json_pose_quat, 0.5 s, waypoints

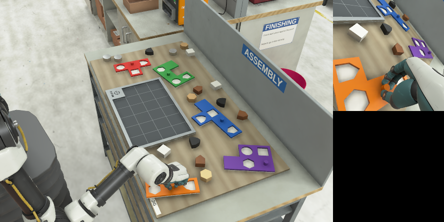R 447 -283 41, 0 0 -100, 98 21 0, 7, tips 15 36 124, 24 58 125, 5 57 125, -10 41 58, -21 40 53. Base. Camera 36 -823 1021, 43 60 -68, 81 -58 0
{"arm": {"position": [0.447, -0.283, 0.041], "rotation": [0.000, 0.630, 0.777, 0.000], "gripper": 0.007, "thumb": [0.015, 0.036, 0.124], "index": [0.024, 0.058, 0.125], "middle": [0.005, 0.057, 0.125], "ring": [-0.010, 0.041, 0.058], "little": [-0.021, 0.040, 0.053]}, "base": [0.000, 0.000, 0.000]}

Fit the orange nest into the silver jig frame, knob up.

{"arm": {"position": [0.448, -0.283, 0.099], "gripper": 0.000, "thumb": [0.017, 0.052, 0.118], "index": [0.022, 0.049, 0.122], "middle": [0.005, 0.049, 0.122], "ring": [-0.011, 0.043, 0.056], "little": [-0.022, 0.042, 0.051]}}
